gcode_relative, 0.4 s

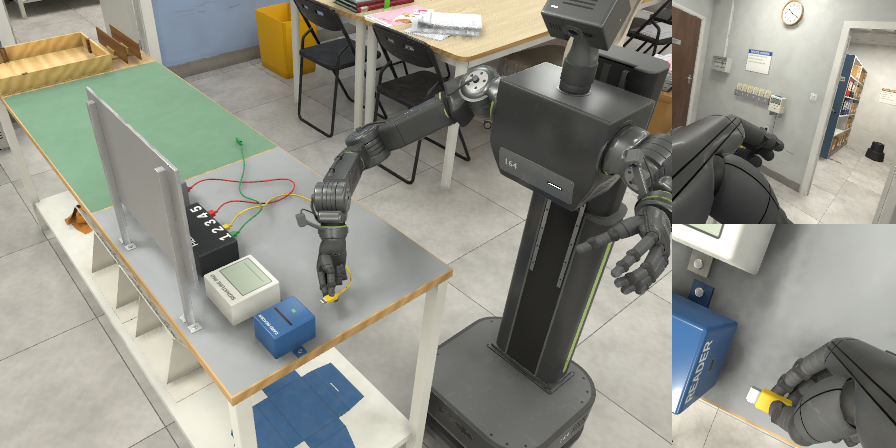R 591 -120 55, 38 83 -41, -2 -43 -90, 2, tips 15 43 101, 19 58 107, 3 57 108, -9 32 49, -18 32 45. L 488 339 397, 81 -35 -46, -52 -79 -32, 81, tips 13 10 103, 18 -89 104, 3 -89 105, -11 -90 102, -24 -88 86. Base. Camera 1151 598 912, -50 -63 -60, -79 62 1

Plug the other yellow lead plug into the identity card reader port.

T1 G91 G1 X4.2 Y-0.1 Z-4.1 A0.0 B0.3 C-0.3 S0.0
